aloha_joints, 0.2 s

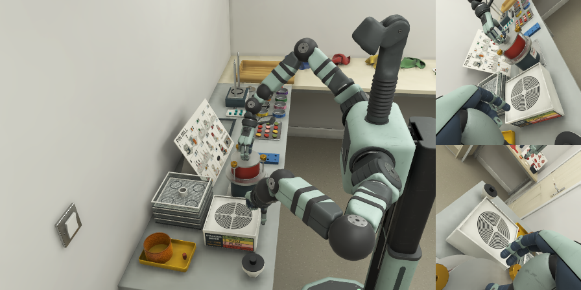R joints 135 33 10 106 -8 -29 -90, 474 -196 239, 0 -1 -100, 23 97 -1, 36, tips 12 15 104, 20 64 105, 5 64 105, -9 34 55. L joints 132 72 56 132 48 -13 -85, 389 197 294, 0 0 -100, -49 87 0, 41, tips 13 -2 104, 12 -76 106, 5 -37 63, -8 -34 56. Torso joints 817. Base. Camera 303 1048 1118, 19 -81 -55, -98 -20 -5
[2.302, 1.253, 0.969, 2.301, 0.841, -0.220, -1.490, 0.51, 0.013, -0.002, 0.104, 0.012, -0.076, 0.106, 0.005, -0.037, 0.063, -0.008, -0.034, 0.056, 2.358, 0.573, 0.168, 1.846, -0.138, -0.511, -1.570, 0.44, 0.012, 0.015, 0.104, 0.020, 0.064, 0.105, 0.005, 0.064, 0.105, -0.009, 0.034, 0.055, 0.817, 0.000, 0.000, 0.000]

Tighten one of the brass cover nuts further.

[2.303, 1.254, 0.969, 2.302, 0.842, -0.220, -1.490, 0.51, 0.013, -0.002, 0.104, 0.013, -0.075, 0.106, 0.005, -0.037, 0.063, -0.008, -0.034, 0.055, 2.236, 0.465, 0.190, 1.613, -0.246, -0.866, -1.805, 0.44, 0.012, 0.015, 0.104, 0.020, 0.064, 0.105, 0.005, 0.063, 0.105, -0.009, 0.034, 0.055, 0.817, 0.000, 0.000, 0.000]
